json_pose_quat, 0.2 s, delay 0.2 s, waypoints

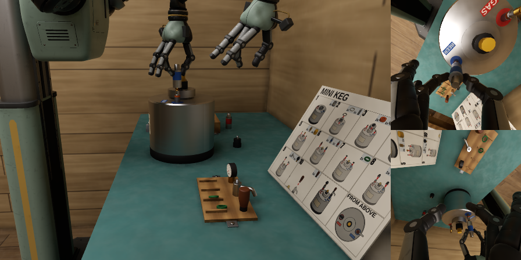R 548 -233 341, -17 27 -95, -85 -53 0, 39, tips 0 -29 145, 23 102 129, 0 27 147, -23 100 131. L 369 -53 300, -3 0 -100, 86 50 -2, 19, tips 0 19 144, 23 -78 145, 0 -18 146, -23 -78 145. Base. Camera 355 -1030 388, 7 96 -28, 100 -7 0
{"right": {"position": [0.548, -0.233, 0.341], "rotation": [0.077, -0.862, 0.480, 0.140], "gripper": 0.039, "thumb": [0.000, -0.029, 0.145], "index": [0.023, 0.102, 0.129], "middle": [0.000, 0.027, 0.147], "ring": [-0.023, 0.100, 0.131]}, "left": {"position": [0.369, -0.053, 0.300], "rotation": [0.011, -0.499, -0.866, 0.008], "gripper": 0.019, "thumb": [0.000, 0.019, 0.144], "index": [0.023, -0.078, 0.145], "middle": [0.000, -0.018, 0.146], "ring": [-0.023, -0.078, 0.145]}, "base": [0.000, 0.000, 0.000]}

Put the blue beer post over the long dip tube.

{"right": {"position": [0.549, -0.233, 0.341], "rotation": [0.076, -0.862, 0.481, 0.140], "index": [0.023, 0.101, 0.131], "ring": [-0.023, 0.103, 0.128]}, "left": {"position": [0.370, -0.053, 0.280], "gripper": 0.005, "thumb": [0.000, -0.004, 0.133], "middle": [0.000, 0.018, 0.126], "ring": [-0.023, -0.077, 0.146]}, "base": [0.001, 0.001, -0.001]}
